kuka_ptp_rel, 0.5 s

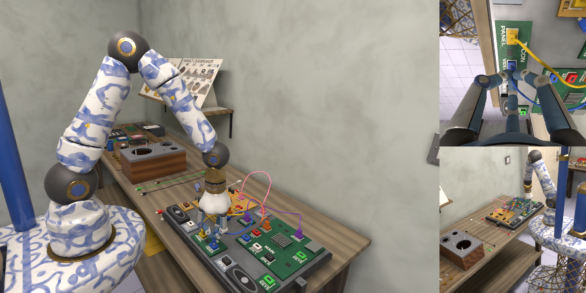R joints -5 23 -33 128 23 34 -16, 382 -143 101, 1 0 -100, 87 -49 1, 1, tips 0 -10 148, 7 4 146, -6 4 146. Torso joints 564. Base. Camera 17 -637 588, 57 75 -33, 80 -60 2

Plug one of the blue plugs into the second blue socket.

PTP_REL {A1 13.42, A2 0.62, A3 6.22, A4 -2.20, A5 8.86, A6 6.31, A7 -14.74}
GRIP(0.0)
